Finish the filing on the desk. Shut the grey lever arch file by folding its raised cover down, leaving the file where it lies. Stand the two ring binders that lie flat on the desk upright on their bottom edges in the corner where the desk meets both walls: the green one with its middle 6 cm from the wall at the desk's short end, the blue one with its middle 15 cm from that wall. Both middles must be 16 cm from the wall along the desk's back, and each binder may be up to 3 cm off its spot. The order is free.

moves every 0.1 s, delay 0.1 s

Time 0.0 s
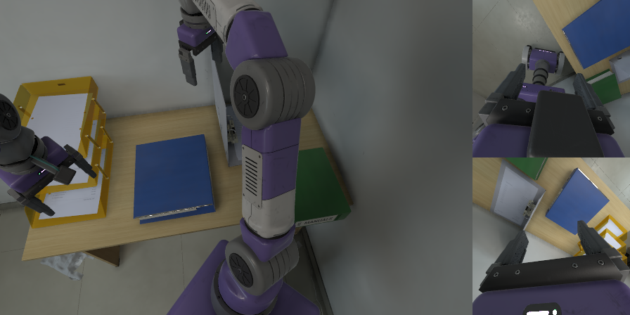C558 R479615384500600500442500418094e511570317 L411629305500600500558500582094e432569233

hold
R499504503501497500500
R498511507503493499500
R498517510505488499500
R497520512507485499500
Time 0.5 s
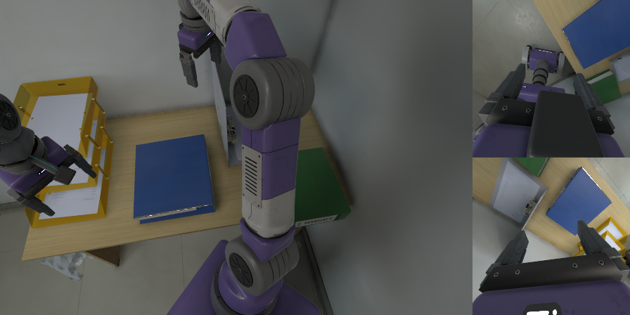C558 R478618386501600503448503414094e511570318 L411629305500600500558500582094e432569233

R497521514508483499500
R497522515508482498500
R496524517508483498500
R495527519508483499500
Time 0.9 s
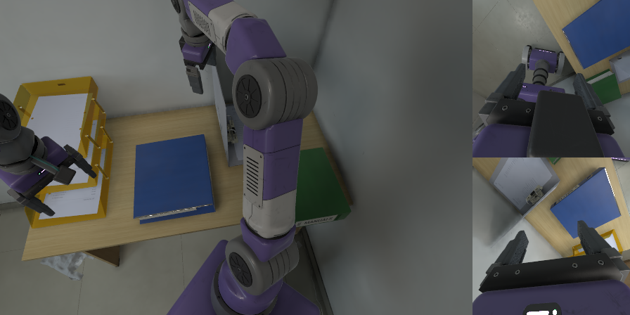C558 R477628392501599514472514405094e512570317 L411629305500600500558500582094e432569233

R494532520508482499500
R494536521508483498500
R494539522508483498500
R496540523508483499500
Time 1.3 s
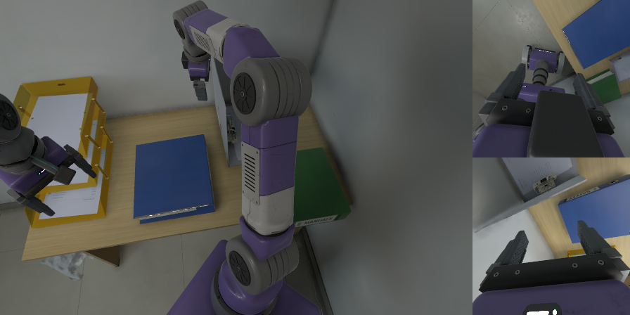C558 R474642401498597526498526403094e511572320 L411629305500600500558500582094e432569233

R499536520506485499500
R503528515505489499500
R504516510503494500500
R502506504501498500500
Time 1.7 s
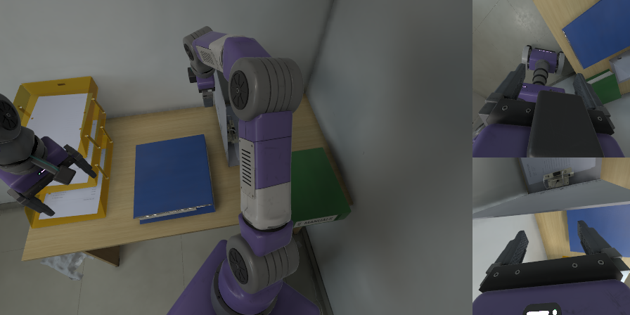C558 R474657408494594533517534407094e510576326 L411629305500600500558500582094e432569233

hold
R500500499
hold
hold
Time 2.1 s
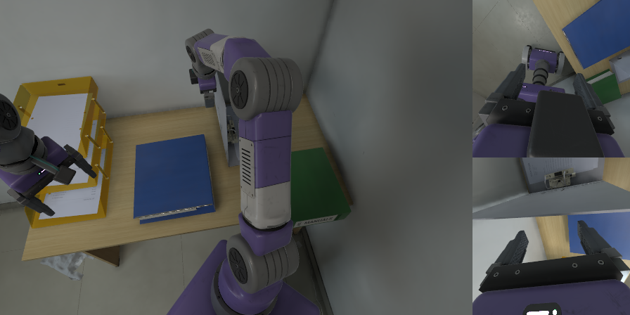C558 R475657409493594533518534408094e510576327 L411629305500600500558500582094e432569233

R507500501
R518500503
R528500504 L502506505501501500500
R534501505 L506516512502503501500
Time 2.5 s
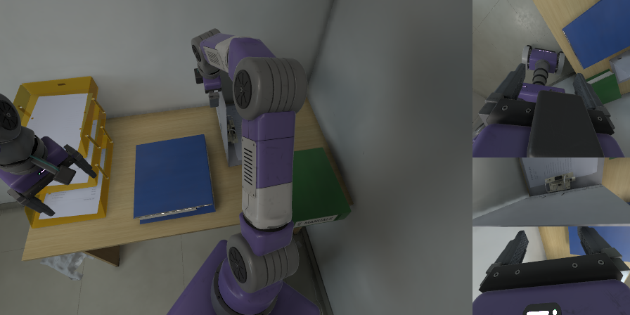C558 R480657410493594533518534408094e512576326 L411629306500600500558500582094e432569233

R540504506 L510528520504505503500
R547509508 L514538527506507504500
R550514510 L516543531508509504500
R549519510 L516544532509511505500
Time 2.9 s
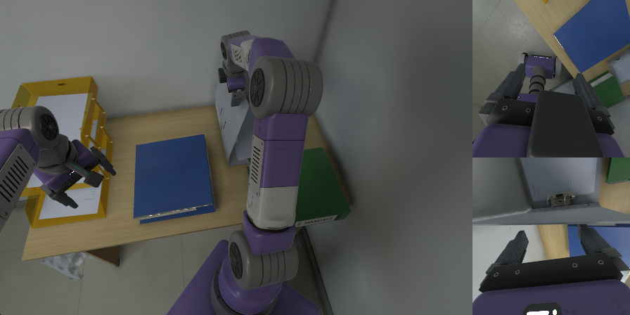C558 R498660413493594533518534408094e518576326 L416642315496600507565497576094e433570238

R546525509 L516543532510512506500
R544529509 L516542533511513506500
R541533509 L516542533511513505500
R537537508 L515543533511513505500
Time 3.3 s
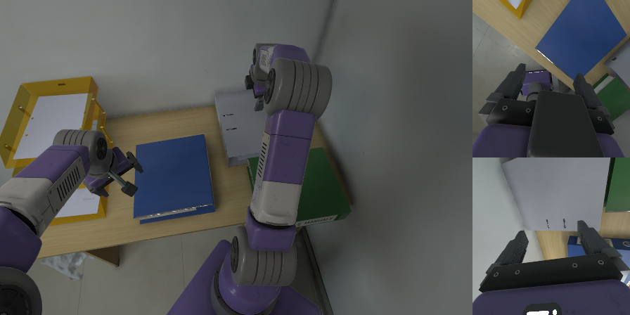C558 R518671417493594533518534408094e524580330 L423661329491597523578493562094e434574246

R532542507 L515543533511513506500
R528544506 L516543533510512506500
R524547504 L516543533510511505500
R519549504 L517542533510511505500
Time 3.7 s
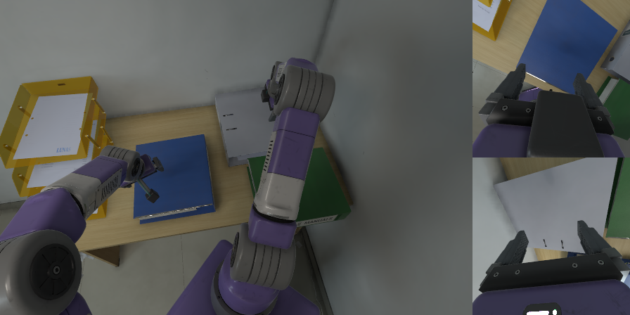C558 R532690419493594533518534408094e530591337 L430680343489592539589491545094e437582257

R512549502 L517542532510511505500
R507545502 L517542532509511505500
R503536501 L517542532509511505500
R501525500 L517542532509511505500
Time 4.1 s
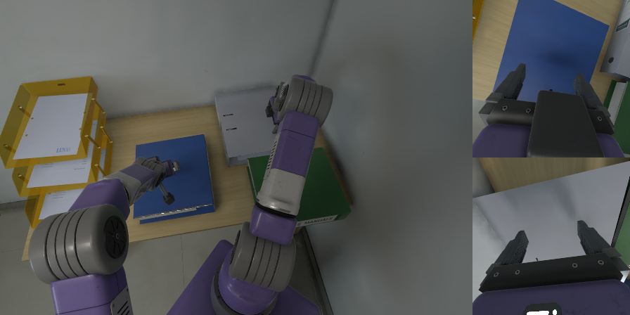C558 R537710420493594533518534408094e535604344 L437699357490585552595493529094e445595271

R500519499 L513537529508509504500
R500517500 L506529525505506503500
R499519500 L500522522503503502500
R498522500 L497520521
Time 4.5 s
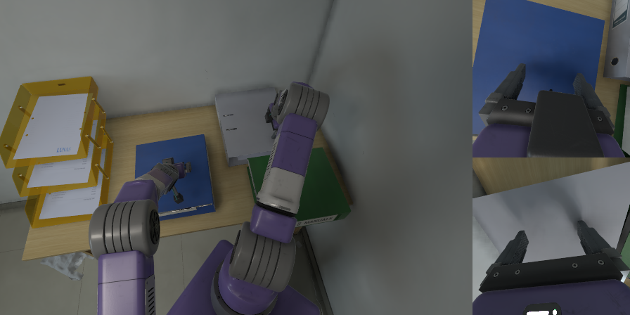C558 R537718421493594533518534408094e535610347 L442713369493579560598496517094e452612281

R497519499 L498516516
R497520499 L498512509
R498512500 L499506504
R500503500501500500500 L499502501
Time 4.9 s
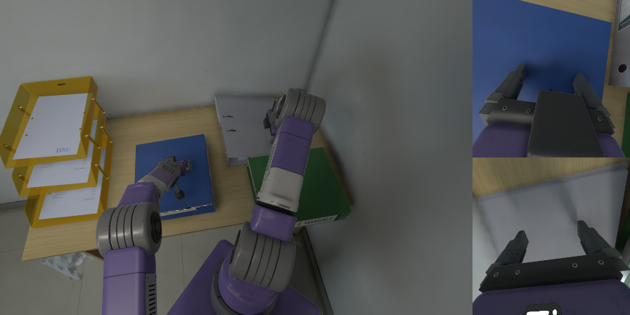C558 R536726420493594533518533407094e535616349 L442719374493579561598496517094e450622283

hold
hold
hold
hold
R501499489 L501505492
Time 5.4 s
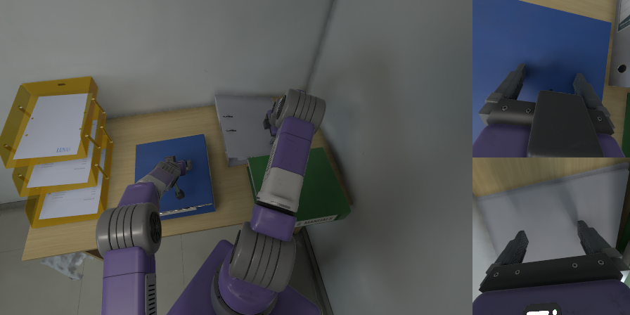C558 R536726420493594534518534408094e536616349 L441719374493579561599496517094e450623283

R503499478 L503507484
R505498471 L505507473
R506498469 L505507466
R504499473 L505507465
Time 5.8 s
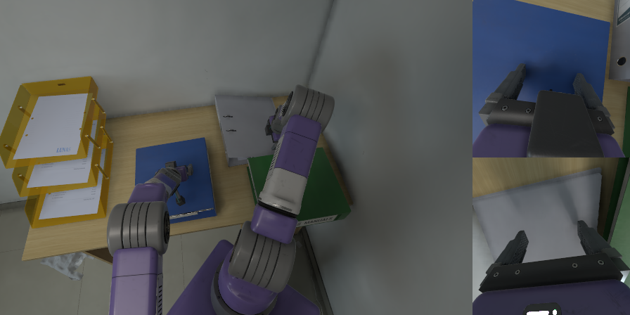C558 R537725411493594534518534408094e538611346 L443719368493578563599496516094e455619283

R503500478 L505507465
R503501479 L505507465
R504501478 L505507464e523493496
R505502478 L505507464e522495496
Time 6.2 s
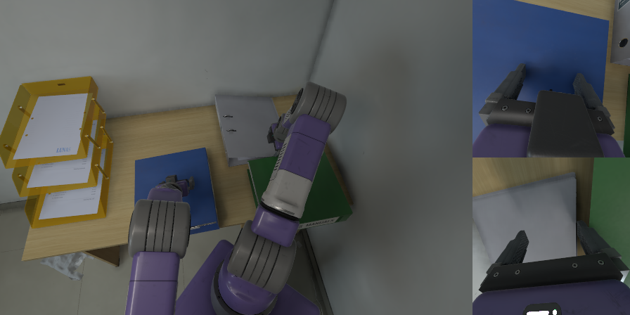C558 R539725401493594534518535408093e542606342 L445719354493577563599496516094e467612280

R504501483 L505507464e518496496
R502500493 L505507465e516497496
R500496503500500500500 L505507465
R501485503502500499500 L505507465
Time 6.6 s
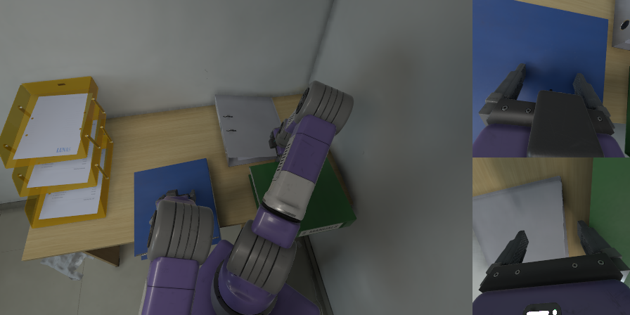C558 R540724397493594534518535408094e544604341 L448719341493577563599496516094e476609278

R504474497506500498500 L505507465
R511470485511499495500 L504507468
R518472474515498494500 L503507474
R521477465517497495500 L502505483
